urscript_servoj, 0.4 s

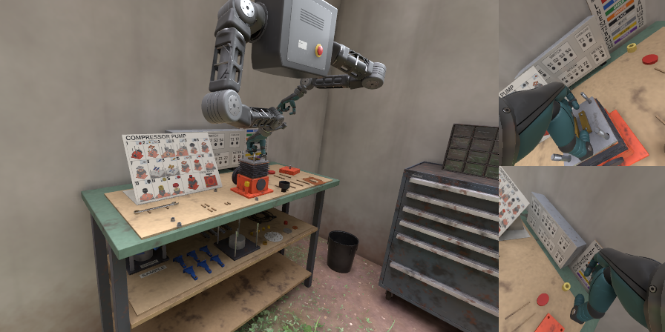R joints -65 47 45 140 68 -51 -13, 299 -378 382, 0 1 -100, 91 42 0, 25, tips 16 19 106, 16 75 107, 6 43 74, -10 40 66. L joints -16 24 -73 117 -45 -81 79, 153 -1 185, 0 0 -100, -100 -1 0, 30, tips 15 -16 107, 16 -78 108, 6 -44 70, -10 -41 62. Torso joints 700. Base. Camera -675 820 425, 71 -67 -24, -67 -74 6
servoj([-1.1363, 0.8283, 0.7926, 2.4500, 1.1816, -0.8862, -0.2185]) # right
rq_move(188) # right
set_thumb([0.016, 0.019, 0.106]) # right
set_index([0.016, 0.075, 0.107]) # right
set_middle([0.006, 0.043, 0.074]) # right
set_ring([-0.010, 0.040, 0.066]) # right
servoj([-0.2859, 0.4201, -1.2810, 2.0377, -0.7869, -1.4086, 1.3753]) # left
rq_move(176) # left
set_thumb([0.015, -0.016, 0.107]) # left
set_index([0.016, -0.078, 0.108]) # left
set_middle([0.006, -0.044, 0.070]) # left
set_ring([-0.010, -0.041, 0.062]) # left
set_torso([0.700])
set_base([0.000, 0.000, 0.0000])

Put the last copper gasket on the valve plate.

servoj([-1.1363, 0.8282, 0.7950, 2.4511, 1.1829, -0.8880, -0.2180]) # right
servoj([-0.2959, 0.4218, -1.2989, 2.1863, -0.7962, -1.5211, 1.2821]) # left
rq_move(175) # left
set_middle([0.006, -0.044, 0.074]) # left
set_ring([-0.010, -0.040, 0.065]) # left
set_base([0.000, 0.000, -0.0001])
